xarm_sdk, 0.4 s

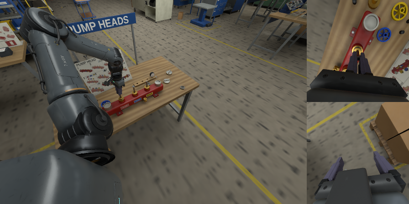R 348 -219 848, 48 0 -88, 0 -100 0, 94. L 83 682 998, -12 -8 -99, -55 83 0, 11. Base. Head 75 52. Camera 180 73 1594, 16 60 -78, 96 -26 0
right.set_servo_cartesian([348.5, -219.4, 847.9, -179.8, -28.4, 0.0])
right.set_gripper_position(850)
left.set_servo_cartesian([82.6, 682.5, 997.9, 179.9, -8.4, -146.4])
left.set_gripper_position(98)
base.move(0.0, 0.0, 0.0)
head.move(74.8, 51.6)

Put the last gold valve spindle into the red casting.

right.set_servo_cartesian([348.5, -219.2, 847.9, -179.8, -28.4, 0.0])
left.set_servo_cartesian([82.6, 682.7, 986.8, 179.9, -8.3, -146.5])
left.set_gripper_position(0)
base.move(-0.1, 0.1, 0.0)
head.move(74.7, 51.6)
